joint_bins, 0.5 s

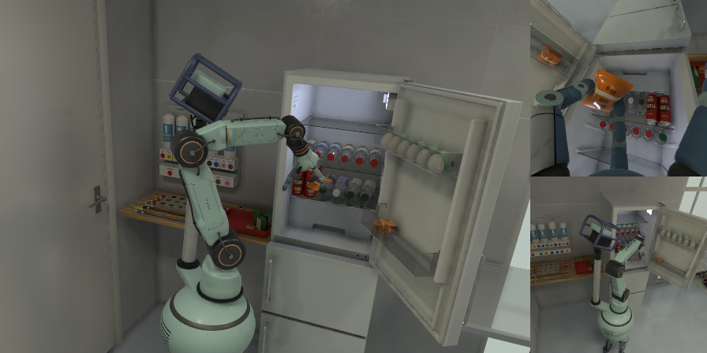R joints 7 -30 112 12 61 -104, 342 8 470, 55 12 -83, -10 99 7, 97, tips 0 -47 147, 97 56 127, -8 6 147. Torso joints 317. Base. Camera -500 -1111 925, 47 83 -31, 88 -47 7

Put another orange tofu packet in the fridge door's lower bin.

129 127 128 129 128 127 169 128 128 128 128 128 128 128 128 128 128 142 127 77
